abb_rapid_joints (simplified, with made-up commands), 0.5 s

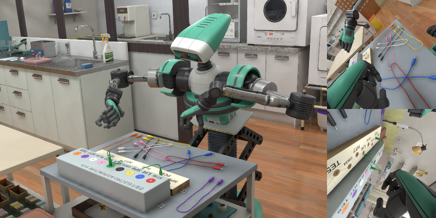R joints 102 72 -85 120 62 -22 -47, 632 -166 169, 91 -3 -41, 3 100 0, 11, tips 18 28 106, 18 66 108, 7 43 74, -10 40 66, -21 39 60. L joints 86 75 -55 133 105 -67 -28, 424 148 134, 13 2 -99, -17 99 0, 9, tips 17 -29 106, 18 -63 107, 6 -44 74, -10 -41 66, -22 -40 59. Torso joints 113. Base. Camera 1573 1043 676, -71 -64 -28, -66 75 -5
T_ROB_R: MoveAbsJ [101.9,71.9,-84.6,120.1,61.8,-22.2,-46.8], v10, fine, tool0;
T_ROB_R: g_MoveTo 11.2;
T_ROB_R: Set_thumb [17.8,28.3,106.2];
T_ROB_R: Set_index [17.8,65.7,108.1];
T_ROB_R: Set_middle [6.6,43.3,74.2];
T_ROB_R: Set_ring [-9.6,40.2,65.7];
T_ROB_R: Set_little [-21.0,39.4,59.7];
T_ROB_L: MoveAbsJ [85.9,75.5,-55.4,132.6,104.6,-66.6,-27.8], v10, fine, tool0;
T_ROB_L: g_MoveTo 9.5;
T_ROB_L: Set_thumb [17.2,-28.7,106.2];
T_ROB_L: Set_index [17.8,-62.6,107.5];
T_ROB_L: Set_middle [6.2,-43.9,74.1];
T_ROB_L: Set_ring [-9.9,-40.8,65.8];
T_ROB_L: Set_little [-21.5,-39.6,59.3];
Set_torso [113.4];
Set_base [0.0,0.0,0.0];

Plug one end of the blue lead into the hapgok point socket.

T_ROB_R: MoveAbsJ [103.7,77.5,-86.7,120.6,78.1,-20.2,-63.3], v80, fine, tool0;
T_ROB_R: g_MoveTo 11.8;
T_ROB_R: Set_thumb [17.8,28.2,106.2];
T_ROB_R: Set_index [17.8,65.6,108.2];
T_ROB_R: Set_middle [6.7,43.3,74.3];
T_ROB_R: Set_ring [-9.7,40.2,65.5];
T_ROB_R: Set_little [-21.2,39.5,59.4];
T_ROB_L: MoveAbsJ [80.6,72.1,-60.5,140.0,98.7,-60.2,4.9], v200, fine, tool0;
T_ROB_L: g_MoveTo 8.3;
T_ROB_L: Set_thumb [17.7,-29.3,106.4];
T_ROB_L: Set_index [17.9,-63.3,107.3];
T_ROB_L: Set_middle [6.1,-44.2,74.3];
T_ROB_L: Set_ring [-9.8,-40.2,66.2];
T_ROB_L: Set_little [-21.5,-38.7,58.6];
